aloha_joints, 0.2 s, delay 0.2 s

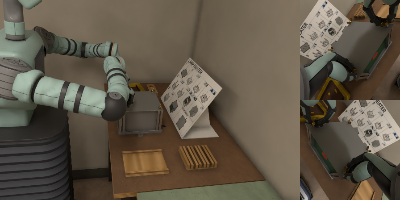R joints 76 30 -65 108 94 -113 114, 417 12 150, -26 -5 -97, 95 19 -26, 5, tips 12 30 104, 20 48 105, 5 47 105. L joints 48 56 -38 124 96 -115 90, 418 185 149, -26 6 -96, -94 20 27, 5, tips 13 -30 104, 20 -47 105, 6 -49 105. Torso joints 302. Base. Camera 287 -994 708, 22 86 -46, 98 -20 8
[0.833, 0.973, -0.665, 2.157, 1.680, -2.006, 1.562, 0.07, 0.013, -0.030, 0.104, 0.020, -0.047, 0.105, 0.006, -0.049, 0.105, 1.324, 0.532, -1.138, 1.889, 1.644, -1.968, 1.990, 0.06, 0.012, 0.030, 0.104, 0.020, 0.048, 0.105, 0.005, 0.047, 0.105, 0.302, 0.000, 0.000, 0.000]

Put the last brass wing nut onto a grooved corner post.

[0.692, 0.975, -0.579, 2.294, 1.445, -1.925, 1.531, 0.00, 0.015, -0.045, 0.099, 0.019, -0.040, 0.103, 0.005, -0.040, 0.101, 1.297, 0.551, -1.177, 2.023, 1.451, -1.984, 2.095, 0.00, 0.013, 0.044, 0.099, 0.018, 0.041, 0.102, 0.005, 0.040, 0.101, 0.301, 0.000, 0.000, 0.000]
